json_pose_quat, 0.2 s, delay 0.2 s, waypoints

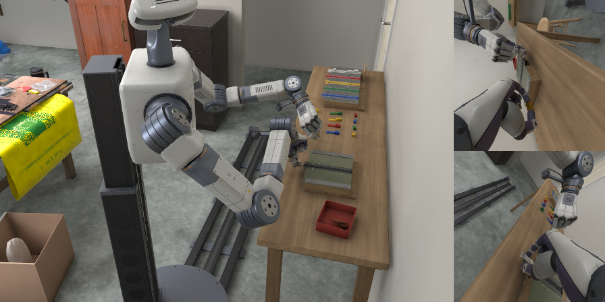R 481 120 48, 24 -9 -97, 33 94 0, 6, tips 15 32 125, 15 61 126, 7 45 64, -10 43 57, -22 42 52. L 604 268 61, 67 -24 -70, 34 94 0, 8, tips 18 -30 107, 19 -62 109, 7 -45 63, -10 -43 56, -22 -42 50. Base. Camera 179 -1177 925, 4 84 -54, 100 -5 -1
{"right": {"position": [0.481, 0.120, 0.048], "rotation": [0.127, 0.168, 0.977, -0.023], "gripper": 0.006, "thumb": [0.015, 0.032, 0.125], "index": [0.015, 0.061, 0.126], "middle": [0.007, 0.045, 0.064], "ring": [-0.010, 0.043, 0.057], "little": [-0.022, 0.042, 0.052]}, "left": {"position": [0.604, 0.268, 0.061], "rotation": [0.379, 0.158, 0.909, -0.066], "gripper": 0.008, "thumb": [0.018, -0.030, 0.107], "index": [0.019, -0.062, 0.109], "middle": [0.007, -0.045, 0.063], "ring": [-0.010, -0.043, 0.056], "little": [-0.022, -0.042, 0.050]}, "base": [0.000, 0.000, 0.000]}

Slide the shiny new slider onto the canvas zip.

{"right": {"position": [0.487, 0.118, 0.048], "rotation": [0.130, 0.174, 0.976, -0.022], "gripper": 0.000, "thumb": [0.016, 0.041, 0.122], "index": [0.017, 0.052, 0.124], "ring": [-0.011, 0.042, 0.057], "little": [-0.021, 0.041, 0.052]}, "left": {"rotation": [0.376, 0.157, 0.911, -0.068], "gripper": 0.000, "thumb": [0.020, -0.050, 0.096], "index": [0.022, -0.040, 0.093], "middle": [0.007, -0.044, 0.063], "little": [-0.021, -0.041, 0.052]}, "base": [0.000, 0.000, -0.001]}
